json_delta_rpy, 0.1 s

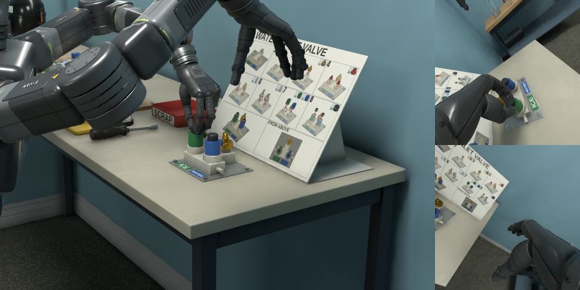R 541 -220 282, 0 0 -100, 92 38 0, 96, tips 15 -12 123, 21 106 124, 4 106 125, -13 107 122, -28 104 102. L 464 114 93, 0 -2 -100, -50 87 -2, 16, tips 14 -30 125, 23 -61 125, 6 -61 125, -10 -43 55, -22 -42 51. Camera 261 -1452 564, 15 94 -31, 99 -16 1

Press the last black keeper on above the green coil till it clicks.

{"left": {"grip": 0.17, "thumb": {"thumb_x": -1.0, "thumb_y": 1.2, "thumb_z": 0.1}, "index": {"index_x": 0.0, "index_y": -1.1, "index_z": -0.9}, "middle": {"middle_x": 0.0, "middle_y": -2.1, "middle_z": 0.0}}}
